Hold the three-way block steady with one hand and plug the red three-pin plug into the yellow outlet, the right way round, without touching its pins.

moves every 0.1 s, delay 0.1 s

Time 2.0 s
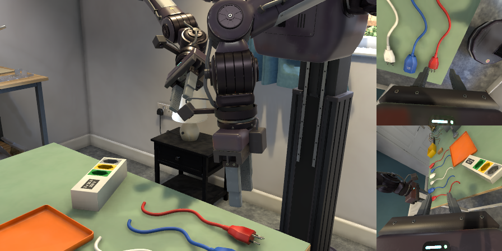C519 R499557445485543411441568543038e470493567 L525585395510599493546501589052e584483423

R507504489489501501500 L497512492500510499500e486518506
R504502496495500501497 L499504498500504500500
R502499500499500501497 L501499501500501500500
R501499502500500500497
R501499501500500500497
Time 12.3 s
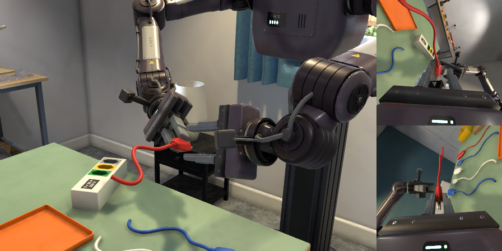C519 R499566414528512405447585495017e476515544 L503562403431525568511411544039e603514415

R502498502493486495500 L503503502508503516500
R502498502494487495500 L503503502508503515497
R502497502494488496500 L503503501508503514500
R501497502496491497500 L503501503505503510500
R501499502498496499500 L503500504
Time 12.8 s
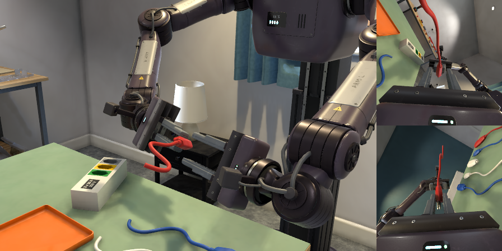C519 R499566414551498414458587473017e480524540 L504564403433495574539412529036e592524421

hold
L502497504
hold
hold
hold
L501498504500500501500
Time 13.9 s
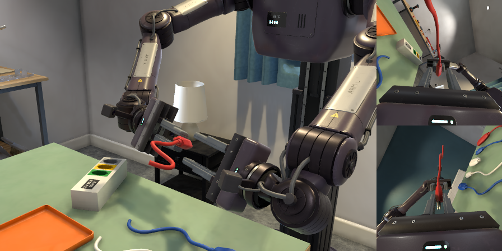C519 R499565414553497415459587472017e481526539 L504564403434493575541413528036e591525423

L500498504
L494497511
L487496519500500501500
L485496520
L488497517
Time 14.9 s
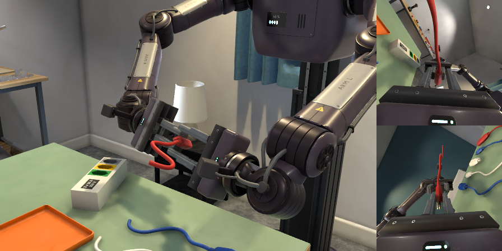C519 R499565414553497415459587472017e481526539 L497563411434492575542414528036e591525422

L501498503
hold
hold
hold
hold
hold
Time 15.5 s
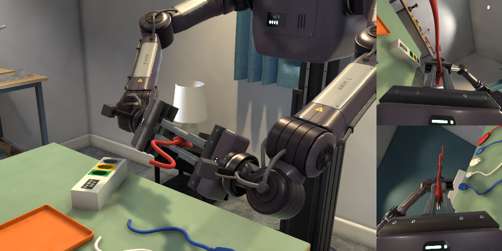C519 R499565414553497415459587472017e481526539 L497563411434492575542414528017e591525423

hold
hold
L502498502
hold
hold
R500499502500500500517
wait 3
R500498503
R493499514
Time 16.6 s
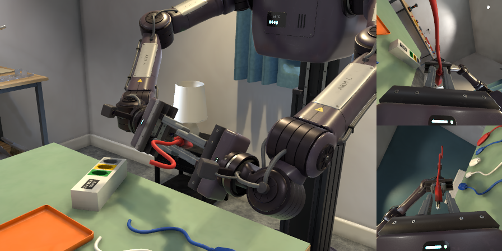C519 R499566414553497415459587472034e481526539 L497563411434492575542414528017e591525423

R484500528500500501505e491494517
R478502532503501506500
R479504528506502511505
R483506520507503513500
R486507514507503514506e491478513 L501499502
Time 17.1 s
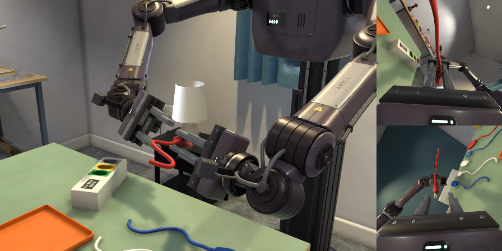C519 R490567427550508414449583478044e475518549 L497563411434492575542414528017e590525423

R487507511507503515500 L495500506495497501500
R486507512508503515504 L487501513489494502500
R486506513508503515500e496480508 L483502517486493502500
R487506513508503515504e497485509 L482503517485492502500
R486506512508503515500e497487510 L481503517485492502500
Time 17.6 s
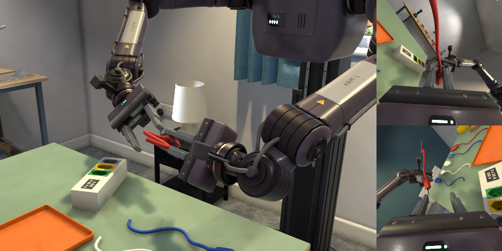C519 R482572434539534414426567493058e471505556 L490564416428502569541421545017e596526421

R486507512508503515505e498489509 L480502516484492502500
R486508512508503515500e499491506 L480502515484492502500
R485508513508504515504e499491505 L481502516484493501500
R486509513507504515500e500491503 L481504516484494500500
R485509513507503515503e500493501 L481503515483494500500e497506503
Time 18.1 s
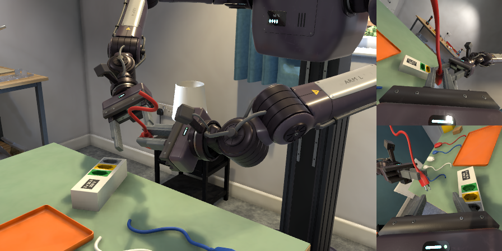C519 R473576440520555419410544507067e470498562 L479566425419518556535440572016e604532421

R485508512508503515500e500494500 L481503515483494500500
R485510513508503515504e500497500 L481503515484494500500
R485509513508503515500e500499499 L481502515484495499500
R485509513508504515500e500502498 L481503516483496498500
R487508512507504513500 L481501515483496498500
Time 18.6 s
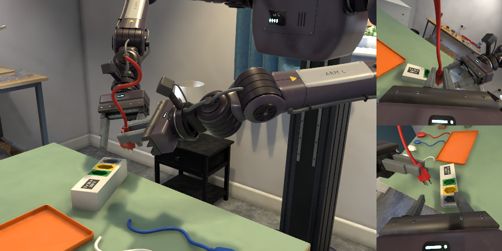C519 R465582447498569428403515517074e470495564 L468568432414534539527466590016e602533423

R489507511506503511500 L482503515483496498500
R494503506504501507500 L482502515483496498500
R499500502501500503503 L483504514483497497500
L487511511487498498500
L492518507492498499500
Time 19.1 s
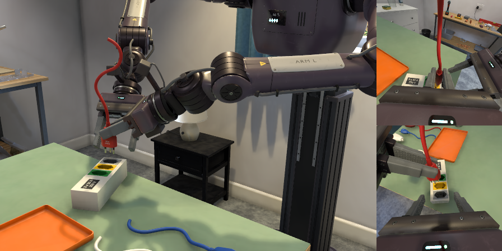C519 R460584451486573433402500521074e470495563 L457572441414547519520497598016e592532426

L497514503
R501499500500500500503 L501504501
L502499500500500500500
hold
hold
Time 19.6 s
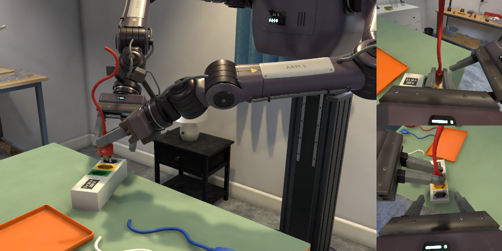C519 R460584451486573433402500521077e470495563 L456576441414549517519500598016e591533427

L501499501
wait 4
R502500500
R503500499 L502500498
hold
L501499499
hold
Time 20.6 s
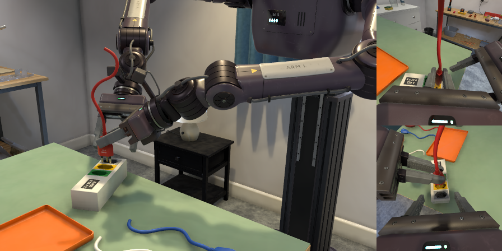C519 R461585450486573433402500521077e470495563 L456576441414549517519500598016e591533427

hold
hold
R500513498
R499527496501501500500
R499529495
R500522496
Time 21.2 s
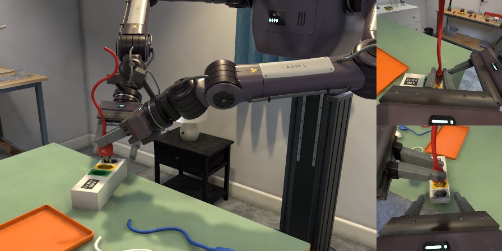C519 R460591450486573434402500521077e470498560 L456576441414549517519500598016e591533427

R501512499
hold
hold
R501498500500500500460
R501499500500500500460
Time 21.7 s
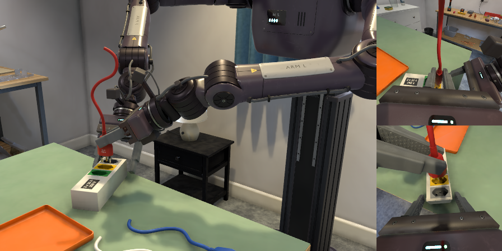C519 R460597448485574434402500522077e471502557 L456576441414548517519500598016e591533427

R501499500500500500460
R501499501500500500460
R501499501500500500460e501498494
R501499501500500500490e501498494
R501499500500500500490
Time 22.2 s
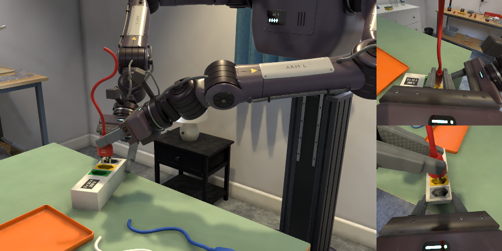C519 R460597448486574434402500522056e471502557 L456576441414549517519500598016e591533427

R501499500500500500490
hold
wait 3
L501506500499501499500
L500513499498501498500
L500515500
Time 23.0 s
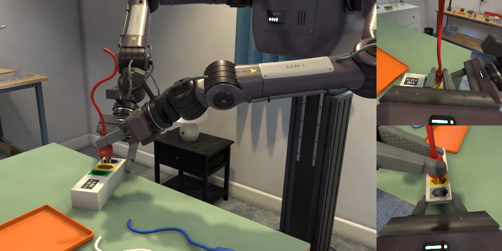C519 R460597448486574434402500521056e471501557 L456577441415549517519500598016e590533427

L501513501
L502511501
L502508500
L502505500
hold
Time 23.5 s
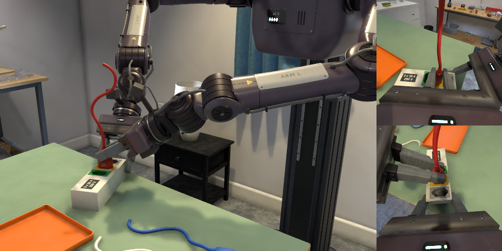C519 R460597448486574434402500521056e471501557 L455584441415550517520501598016e589535429

hold
L502505500
L502508500
L502511500
L502512500
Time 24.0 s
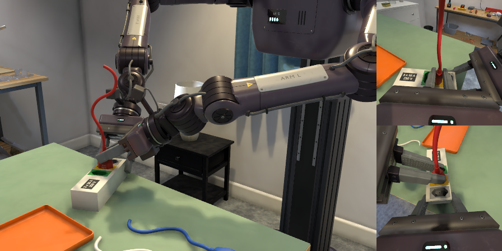C519 R460597448486574434402500521056e471501556 L455586441415550517520501598016e589535430

L502511500
L502513500
L502515500
L502516500
L503516500
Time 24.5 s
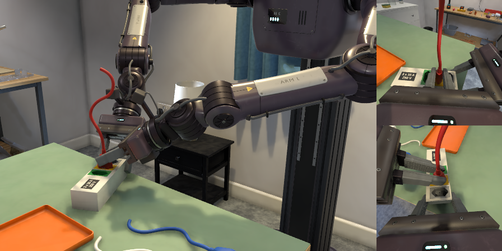C519 R460597448486574434402500522056e471502556 L455587441414548517520501598016e589536431

L503516500
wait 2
L503511500
L503507500
L503504500
L502502501
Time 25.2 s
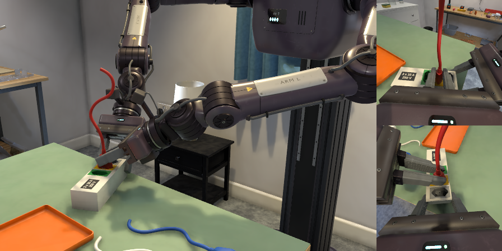C519 R460597448486574434402500522056e471502556 L455587441414548517520501598016e589536431

L502501501
R501499501
hold
hold
L502503501500500500500
L501505501
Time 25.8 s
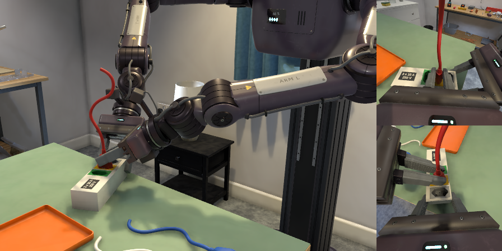C519 R460597448486574434402500521056e471501557 L455587441415550517520501598016e589536430

L500508501500500499500
L500511501500500498500
R502499500 L499514500499500497500
L499516500
hold
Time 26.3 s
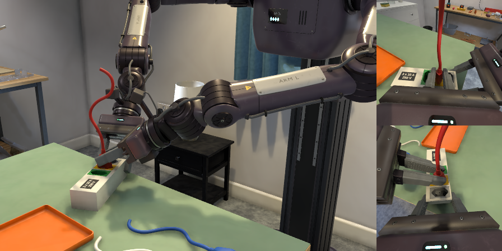C519 R460597448485574434402500522056e471502556 L455587441415549518521501598016e588536431

hold
L501512500500499498500
L503508500500499499500
L503505500500499500500
L504502500
R502499500 L503501500500500500500
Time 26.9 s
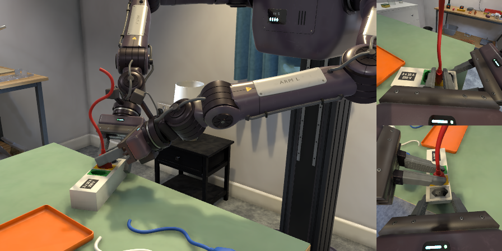C519 R460597448485574434402500522056e471502557 L455587441414548518521501598016e589536431

hold
hold
L502505500500499499500
L503510500499499498500
L503514500499500497500
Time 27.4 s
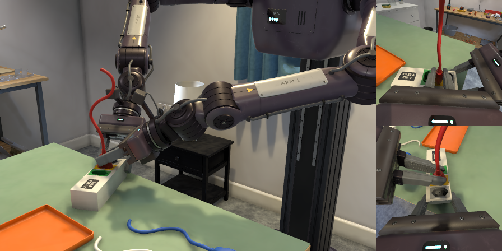C519 R460597448485574434402500522056e471502557 L455587441414548517520501598016e589537431

L503518500499500496500
L503521500
L504523499499499495500
R502499500 L504521499
hold
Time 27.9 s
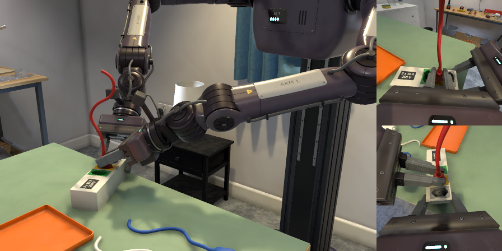C519 R460597448485574434402500522056e471502556 L455588441414547517520501598016e588537432

hold
L504525499
L504528499499500494500
L504529499
L504529499499499493500
hold
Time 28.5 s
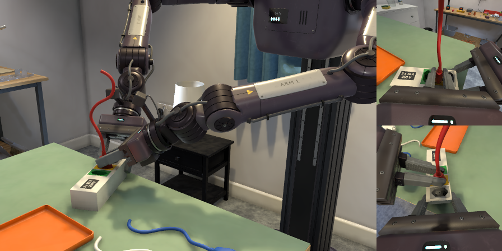C519 R460597448485574434402500522056e471502556 L455588441413547518521501598016e588537432

hold
L504520500499499494500
L503512500500499496500e499499498
L503503500500499498500
L503496500500499499500
L502495501
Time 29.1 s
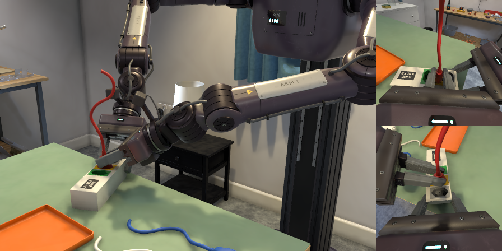C519 R460597448486574434402500521056e471502557 L455588441414548517520501598016e589537430

R501499501 L502495501
L502495502500500501500
hold
L501496501
hold
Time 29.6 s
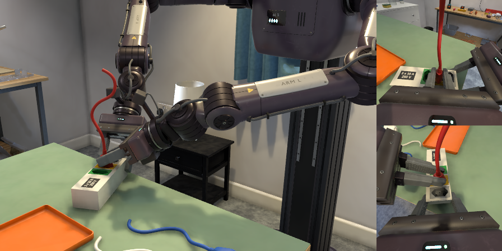C519 R460597448486573434402500521056e471502557 L455587441414548517520501598016e590537430

hold
L502500500
R501501501500500500516 L502502500500500500519
L502502500
L502501500
L502501500
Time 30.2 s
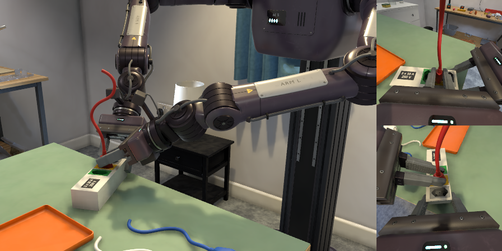C519 R460597448486573434402500521056e471502557 L455587441414548517520501598016e589537430

hold
hold
hold
hold
L502499500
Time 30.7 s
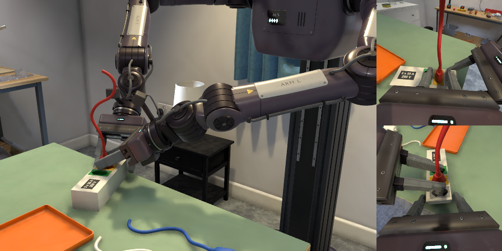C519 R460597448486573434402500521072e471502557 L455588441414548517520501598035e589537430

R503490506 L511494499
R504479514 L522487497
R505470518e497483520 L527479495
R506468520 L526472496
R505470519 L521471497
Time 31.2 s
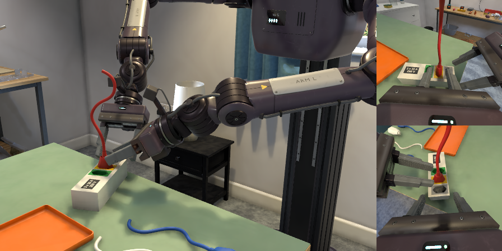C519 R462587454486573433402500521072e470495567 L464581439414548517520501598035e600534424

R504476516 L515476498
R502485509 L508484498
R501494503
hold
hold
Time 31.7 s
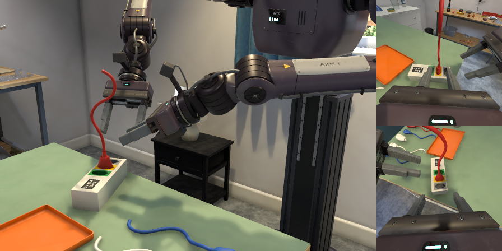C519 R463579460486573434402500521072e470492574 L469573438414548517520501598035e605532422

hold
hold
hold
hold
hold
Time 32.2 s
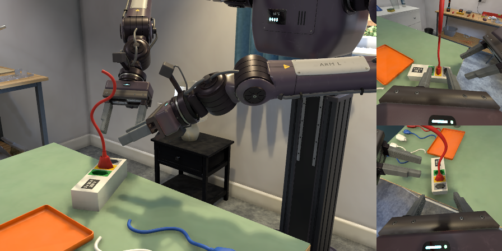C519 R463579460486573434402500521072e470492574 L469573438414548517520501598035e605532422

hold
hold
hold
hold
hold
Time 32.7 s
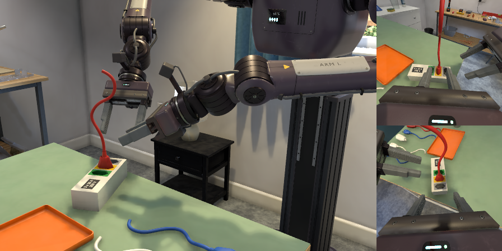C519 R463579460486573434402500521072e470492574 L469573438414548517520501598035e605532422

done
